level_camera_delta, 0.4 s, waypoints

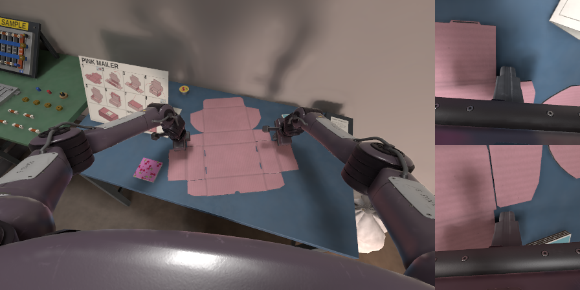R 274 748 524, -4 92 38, -9 -38 92, 0. L -160 749 483, -2 97 25, -9 -25 96, 0. Base. Head 7 57. Camera 1543, 0 84 54, 100 0 0

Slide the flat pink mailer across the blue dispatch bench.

R501503490499502500501 L508502492499501500501 B500500500 E501500
